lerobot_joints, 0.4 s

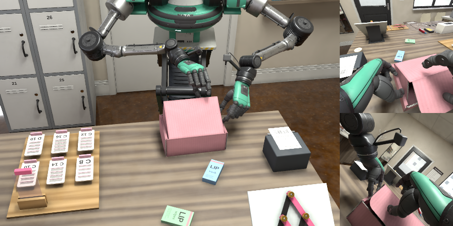R joints 54 36 -76 124 -9 -55 64, 466 65 164, 56 28 -78, 63 46 62, 37, tips 14 11 124, 15 81 126, 6 43 74, -10 40 66, -22 39 60. L joints 40 60 -53 117 39 -45 82, 506 136 95, 12 -56 -82, -98 -20 -1, 25, tips 15 -19 124, 15 -74 125, 6 -44 74, -10 -40 66, -22 -39 60. Torso joints 309. Base. Camera 1628 -25 937, -80 -2 -60, -3 100 0
{"right_j1.pos": 53.7, "right_j2.pos": 36.0, "right_j3.pos": -76.3, "right_j4.pos": 124.0, "right_j5.pos": -9.0, "right_j6.pos": -55.1, "right_j7.pos": 64.5, "right_grip.pos": 38, "right_thumb_x.pos": 14.2, "right_thumb_y.pos": 10.6, "right_thumb_z.pos": 123.8, "right_index_x.pos": 14.8, "right_index_y.pos": 80.9, "right_index_z.pos": 125.5, "right_middle_x.pos": 6.1, "right_middle_y.pos": 43.5, "right_middle_z.pos": 74.3, "right_ring_x.pos": -10.0, "right_ring_y.pos": 40.1, "right_ring_z.pos": 66.0, "right_little_x.pos": -21.6, "right_little_y.pos": 38.8, "right_little_z.pos": 59.6, "left_j1.pos": 40.2, "left_j2.pos": 60.5, "left_j3.pos": -53.4, "left_j4.pos": 117.0, "left_j5.pos": 39.1, "left_j6.pos": -45.3, "left_j7.pos": 82.0, "left_grip.pos": 26, "left_thumb_x.pos": 14.6, "left_thumb_y.pos": -19.2, "left_thumb_z.pos": 124.4, "left_index_x.pos": 15.1, "left_index_y.pos": -74.2, "left_index_z.pos": 125.1, "left_middle_x.pos": 6.0, "left_middle_y.pos": -43.5, "left_middle_z.pos": 74.3, "left_ring_x.pos": -10.0, "left_ring_y.pos": -40.4, "left_ring_z.pos": 66.1, "left_little_x.pos": -21.6, "left_little_y.pos": -39.1, "left_little_z.pos": 59.8, "t1.pos": 309.3, "forward.pos": 0.0, "left.pos": 0.0, "turn_left.pos": 0.0}

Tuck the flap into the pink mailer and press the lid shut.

{"right_j1.pos": 52.1, "right_j2.pos": 35.8, "right_j3.pos": -75.8, "right_j4.pos": 121.4, "right_j5.pos": -13.3, "right_j6.pos": -52.6, "right_j7.pos": 66.4, "right_grip.pos": 37, "right_thumb_x.pos": 14.6, "right_thumb_y.pos": 12.3, "right_thumb_z.pos": 124.5, "right_index_x.pos": 14.8, "right_index_y.pos": 81.1, "right_index_z.pos": 125.5, "right_middle_x.pos": 6.1, "right_middle_y.pos": 43.5, "right_middle_z.pos": 74.8, "right_ring_x.pos": -10.0, "right_ring_y.pos": 40.1, "right_ring_z.pos": 66.1, "right_little_x.pos": -21.2, "right_little_y.pos": 38.9, "right_little_z.pos": 59.3, "left_j1.pos": 40.1, "left_j2.pos": 58.4, "left_j3.pos": -54.2, "left_j4.pos": 114.1, "left_j5.pos": 38.5, "left_j6.pos": -44.2, "left_j7.pos": 80.8, "left_grip.pos": 26, "left_thumb_x.pos": 14.9, "left_thumb_y.pos": -19.7, "left_thumb_z.pos": 124.4, "left_index_x.pos": 14.5, "left_index_y.pos": -74.7, "left_index_z.pos": 125.1, "left_middle_x.pos": 5.7, "left_middle_y.pos": -43.6, "left_middle_z.pos": 73.8, "left_ring_x.pos": -10.0, "left_ring_y.pos": -40.4, "left_ring_z.pos": 66.2, "left_little_x.pos": -21.3, "left_little_y.pos": -39.2, "left_little_z.pos": 60.1, "t1.pos": 309.1, "forward.pos": 0.0, "left.pos": 0.1, "turn_left.pos": 0.0}
